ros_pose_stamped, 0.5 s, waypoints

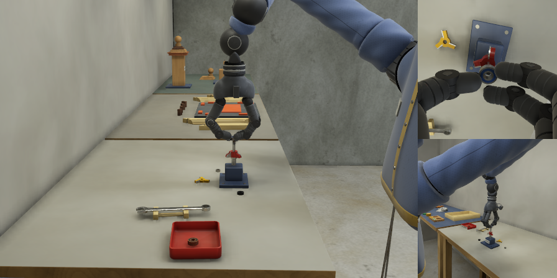R 580 -66 127, 0 -1 -100, -97 -24 0, 8, tips 0 -18 159, 15 17 161, -15 6 159. Base. Camera 447 1229 440, 15 -96 -23, -99 -15 -1
pose: {position: {x: 0.5797, y: -0.0664, z: 0.1266}, orientation: {x: 0.786, y: -0.618, z: 0.001, w: 0.003}}
gripper: {position: 0.0075}
thumb: {thumb_x: 0.0000, thumb_y: -0.0182, thumb_z: 0.1589}
index: {index_x: 0.0152, index_y: 0.0173, index_z: 0.1609}
middle: {middle_x: -0.0152, middle_y: 0.0063, middle_z: 0.1587}
base: {forward: 0.0000, left: 0.0000, turn_left: 0.000}

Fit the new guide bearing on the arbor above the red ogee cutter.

pose: {position: {x: 0.5795, y: -0.0660, z: 0.1217}, orientation: {x: 0.786, y: -0.618, z: 0.002, w: 0.003}}
gripper: {position: 0.0000}
thumb: {thumb_x: 0.0000, thumb_y: -0.0149, thumb_z: 0.1573}
index: {index_x: 0.0152, index_y: 0.0114, index_z: 0.1585}
middle: {middle_x: -0.0152, middle_y: 0.0062, middle_z: 0.1588}
